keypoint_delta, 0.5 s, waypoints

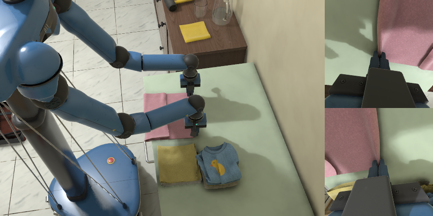R 87 1349 829, 1 100 0, 100 -1 4, 6. L 75 1349 1061, 1 100 0, -100 1 -4, 6. Base. Camera 2172, -4 81 58, 100 5 0

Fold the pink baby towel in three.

R531499502504500499513498502 L520498501503502500511499504 B500500500
